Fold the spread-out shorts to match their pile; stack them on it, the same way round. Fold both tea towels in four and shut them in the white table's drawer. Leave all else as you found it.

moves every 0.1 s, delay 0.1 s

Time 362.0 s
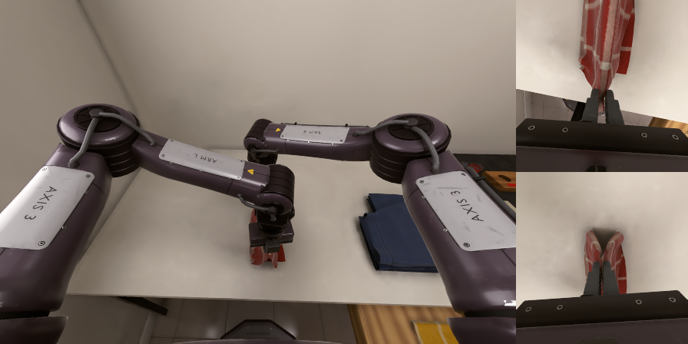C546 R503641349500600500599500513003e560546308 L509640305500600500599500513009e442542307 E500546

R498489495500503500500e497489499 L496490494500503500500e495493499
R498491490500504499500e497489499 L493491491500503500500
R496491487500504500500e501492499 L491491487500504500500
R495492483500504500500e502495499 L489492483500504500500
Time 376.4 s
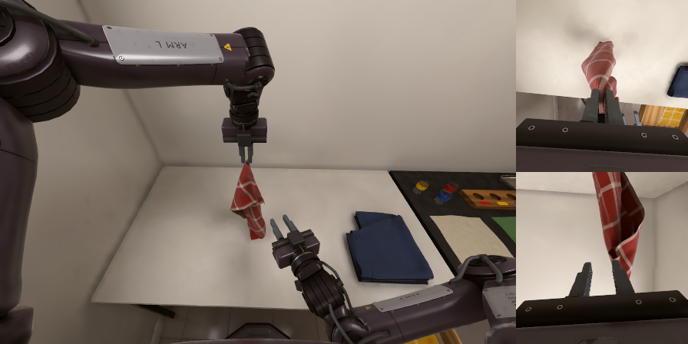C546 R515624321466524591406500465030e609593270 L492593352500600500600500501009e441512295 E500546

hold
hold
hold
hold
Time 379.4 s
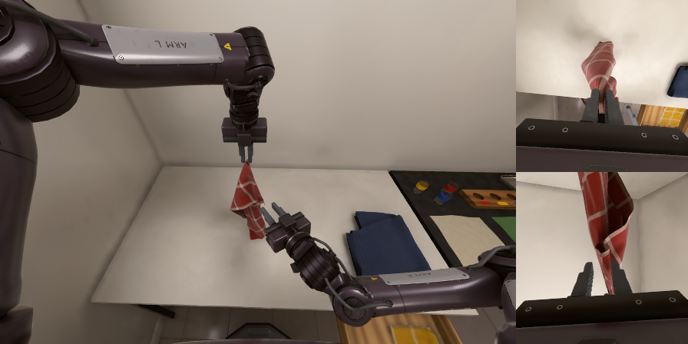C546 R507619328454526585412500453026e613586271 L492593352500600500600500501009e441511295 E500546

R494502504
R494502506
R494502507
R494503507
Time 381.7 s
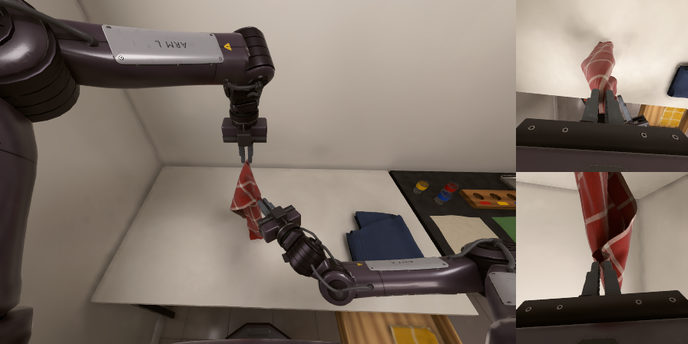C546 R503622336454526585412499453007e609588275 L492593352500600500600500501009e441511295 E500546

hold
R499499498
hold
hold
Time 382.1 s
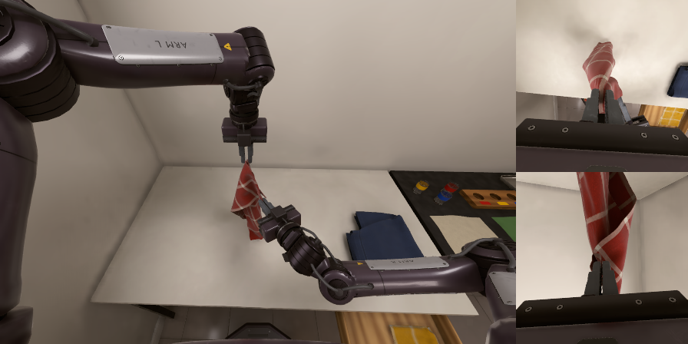C546 R503622336454526585412500453002e609588275 L492593352500600500600500501009e441511295 E500546

hold
hold
hold
hold
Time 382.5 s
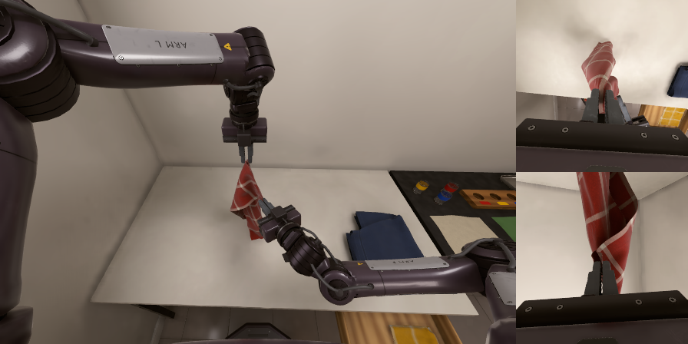C546 R503622336454526585412500453002e609588275 L492593352500600500600500501009e441511295 E500546

hold
hold
hold
hold
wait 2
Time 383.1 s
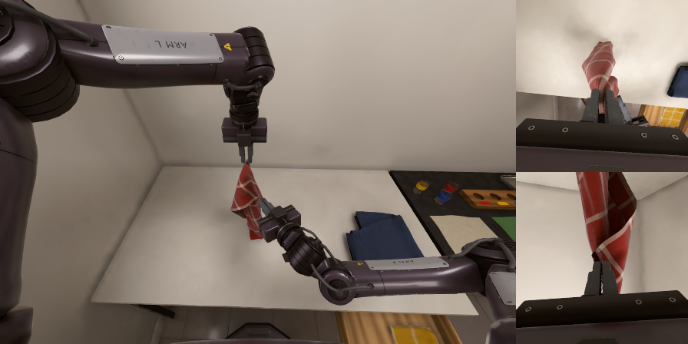C546 R503622336454526585412500453002e609588275 L492593352500600500600500501009e441511295 E500546

R501498500499497499500 L498499498500497500500
R503497502498495498500 L498499498500493500500e503500500
R506496504496493497500 L498499498500489500500e504498499
R508495505494491495500 L498499498500486500500e504498499
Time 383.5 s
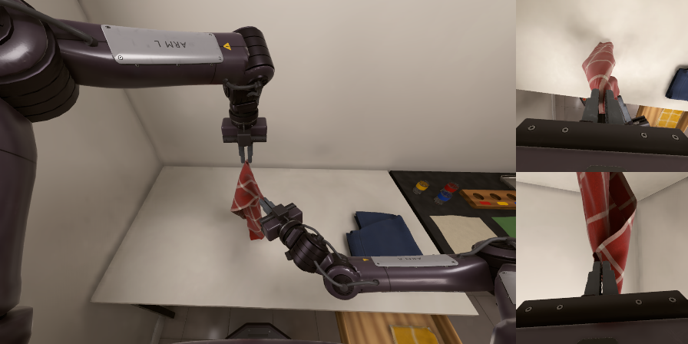C546 R504621336452528583414501449002e612584274 L491593352500600500600500506009e441511295 E500546

R509493505493489494500 L498498498500485500500
R509493504492489494500 L497499498500485500500
R508494504492490494500 L496499499500484500500
R506493505493490494500 L496498499500484500500e502500500
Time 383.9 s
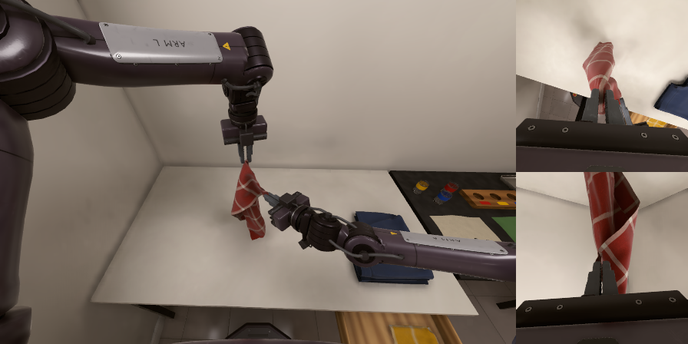C546 R507619339443540572422502437002e620571270 L491593352499600500596501528009e441511295 E500546

R505493505493489494500 L496498499500485500500e503496497
R505492504492489494500 L497498498500485500500e502498498
R505491503493490492500 L497499497500485500500
R504491504494490490500e493482515 L496499498500486500500
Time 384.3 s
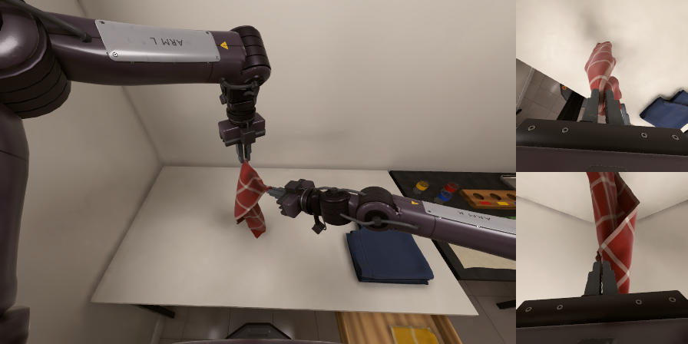C546 R510616342437550559432501427002e622563270 L490592352500600500588500547009e441510294 E500546

R503491504494490489500 L495499499500486500500e500501500
R503490504494490489500 L495498499500486500497e501497498
R504489504494491489500 L495498498500487500500e501499499
R502493501496494493500 L497499498500492500500
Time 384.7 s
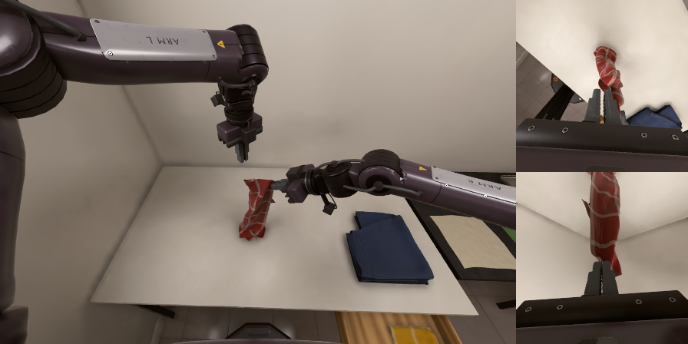C546 R513612344438566543445503416002e619556275 L488592352500600500574500567005e440510294 E500546

hold
hold
hold
hold
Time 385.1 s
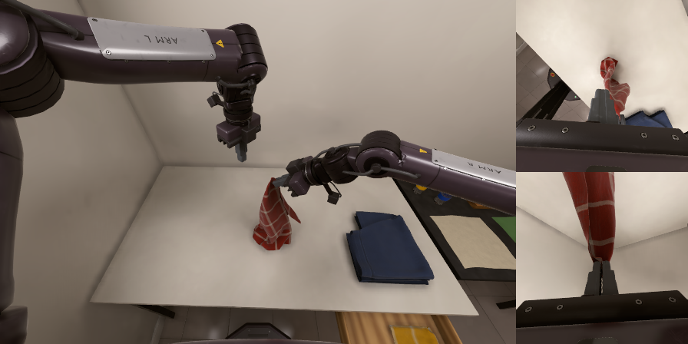C546 R514610345440571537450503414002e618553278 L488592352500600500569501572000e440509294 E500546

hold
hold
hold
hold
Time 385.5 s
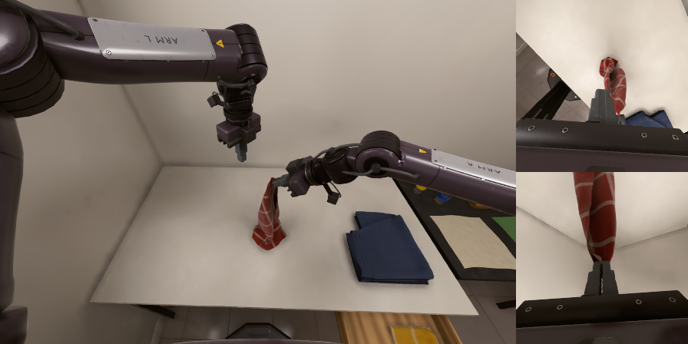C546 R513610345440571537450503414002e617553278 L488592352499600500569501572000e439509294 E500546

hold
hold
hold
hold
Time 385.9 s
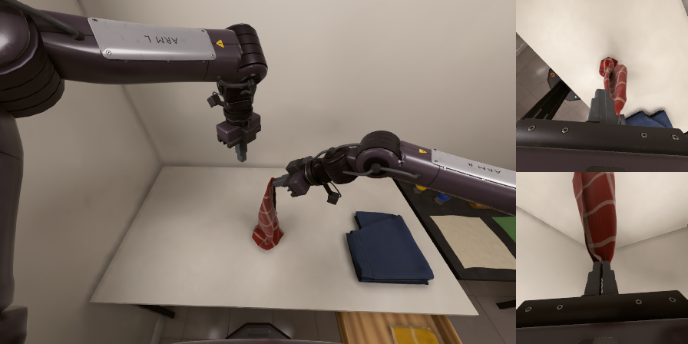C546 R514610345440571537450503414002e617553278 L488592352500600500569501572000e439509294 E500546

hold
hold
hold
hold
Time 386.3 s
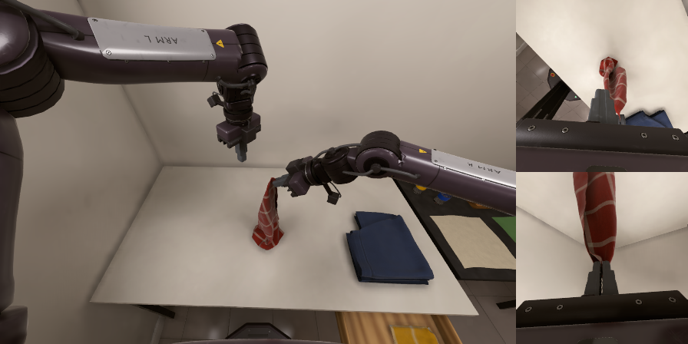C546 R514610345440571537450503414002e617553278 L488592352500600500569501572000e439509294 E500546

hold
hold
hold
hold
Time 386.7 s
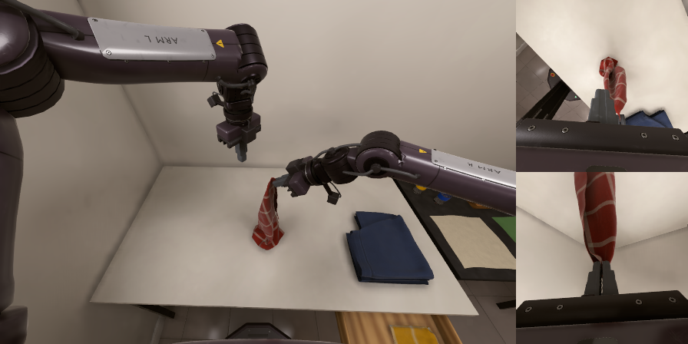C546 R513610345440571537450503414002e617553278 L488592352500600500569501572000e439509294 E500546

hold
hold
hold
hold
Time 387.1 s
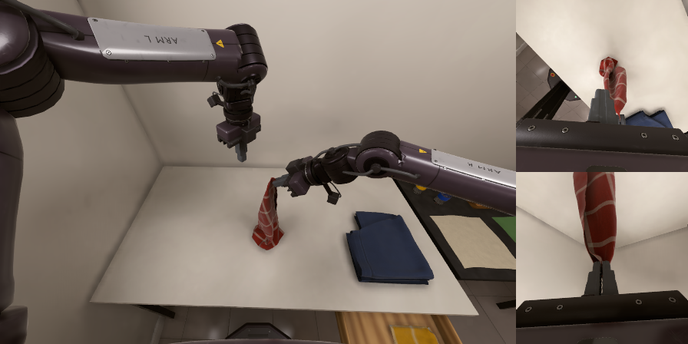C546 R513610345440571537450503414002e617553278 L488592352500600500569501572000e439509294 E500546

hold
R497495500499498498500 L491499495499497498528
R495490501498496495500 L483500492498494496500
R492485503496494493500 L473500489497491494500
R490483503495492491500 L467501487495489493500
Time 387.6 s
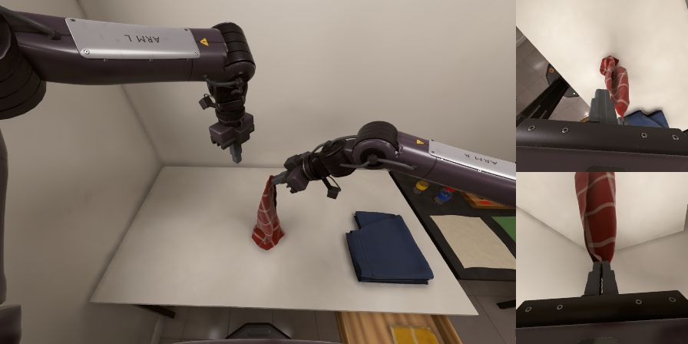C546 R512608345442575533453503412002e615552281 L483592350503600498564500576000e433510293 E500546

R490481503495491490500 L467501486495489492500
R493482503495491490500 L471501485495488492500
R495483502495491490500 L477501485495488493500
R497483501495492490500 L483501485495488493500
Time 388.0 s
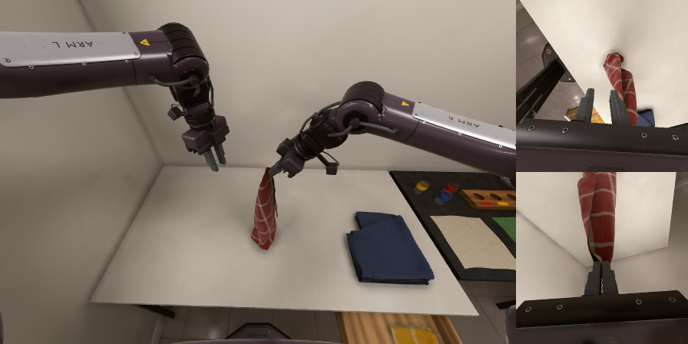C546 R510600347451585520466502406002e607544289 L471592344516598492549499587028e416513289 E500546

R498484501496493491500 L489502487496488492500
R498485501497494493500 L493503488498488491500
R498485502498496494500e479482508 L494504488499487491500
R498486502499497495500e480479505 L495505488499487490500
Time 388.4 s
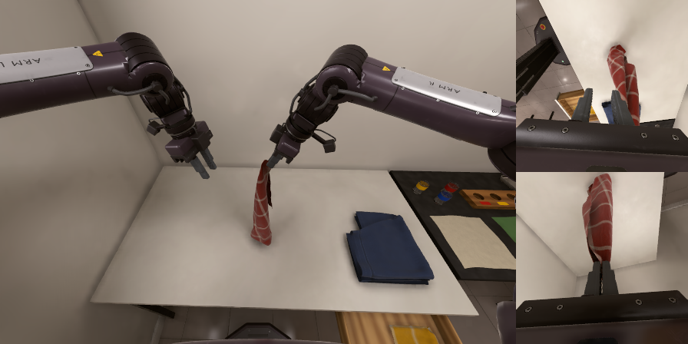C546 R508593349460591510476500403002e596535295 L466594339530595492532497595028e401519284 E500546

R498487501499496495500e480479504 L496507488500488490500
R499487501500496495500e480480503 L497509489500487490500
R500487502500497495500e481482502 L498510490500487490500
R500488502499497495500e479483502 L498510490500488490500
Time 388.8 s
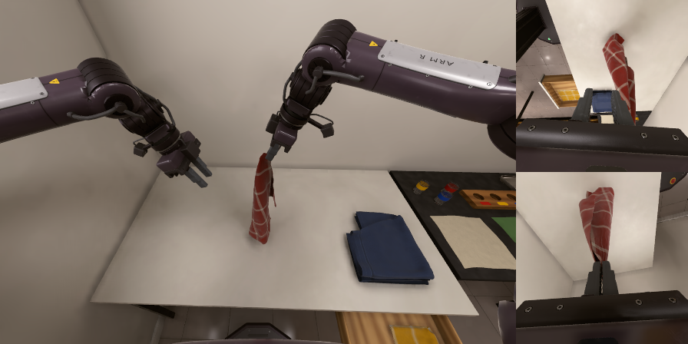C546 R508588350467594507481501402002e589526297 L464598335545589499512495599028e388529275 E500546

R500488501499496495500e478483502 L498511490500488490500
R500488501499496494500e478483500 L499512490499487490500
R501489500499497494500e478484499 L499512490500487491500
R501489500500497495500e478485499 L499512491500487491500
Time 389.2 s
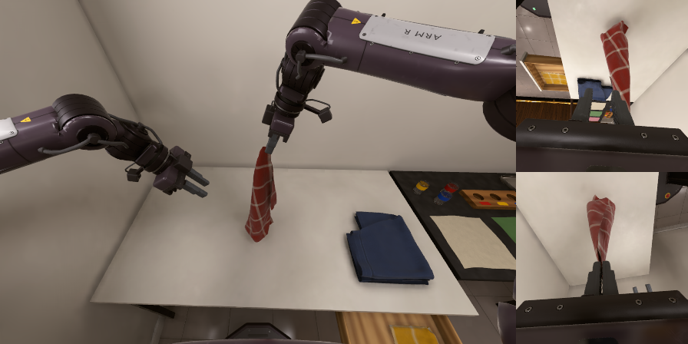C546 R507583351475597504486501401002e581519296 L464603331557582509492495600028e379539265 E500546

R501489500500496495500e478485498 L500511491500487490500
R501489500499496495500e476486497 L501511491500487490500
R501490499499497495500e476487497 L501511492500488490500
R501490499499497495500e477488496 L501510493500488491500
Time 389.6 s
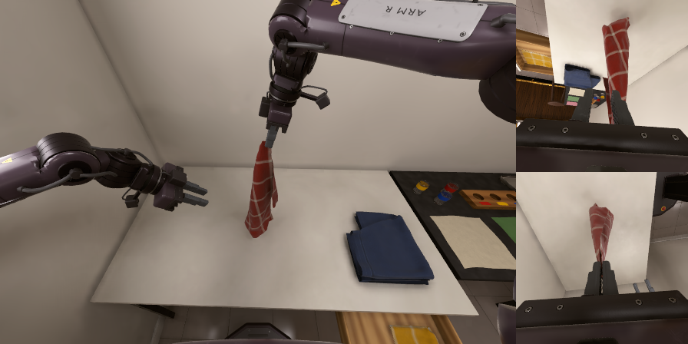C546 R507578352482598502491500400002e572512295 L463608328566572521472497596028e373547253 E500546

R501490499500497496500e479489496 L502509493502487492500
R501490498500498497500e482491495 L503510493505487492500
R501490497500499498500e483492495 L504509493506487493500
R501490498500499498500e483492495 L506508493506486494500
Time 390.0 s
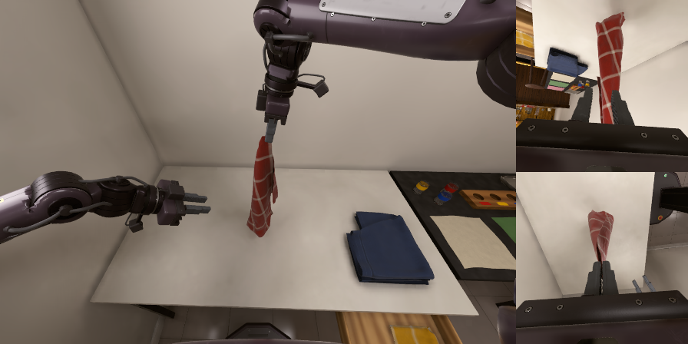C546 R507574352488599501495500400002e565506292 L464613325569562537454498589028e371552242 E500546

R501491499500499497500e481492495 L508508494506486494500
R501491499500498497500e482494496 L509508495507487493500
R501491499500498498500e484494495 L511508494507487493500
R501492498500499498500e484494494 L512508494507487494500
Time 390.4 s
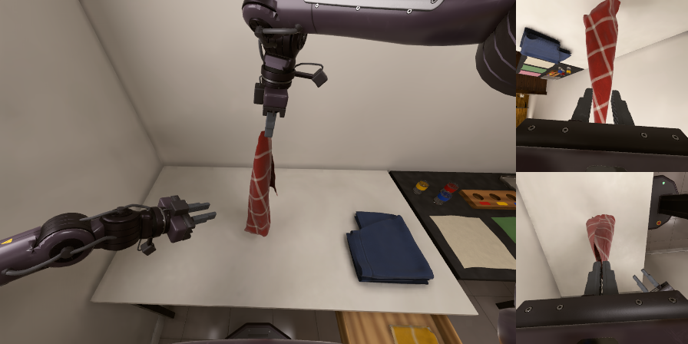C546 R507570353492600500497500400002e559503290 L467617324564551557436495577028e371555235 E500546

R501492498500499497500e483495494 L514507494507487494500
R501492498500499498500e483495495 L515507494507486493500e504511529
R501493499500499498500e484496494 L515507495506486493500e507521536
R501493499500498497500e483497494 L517508494507486493500e513534543
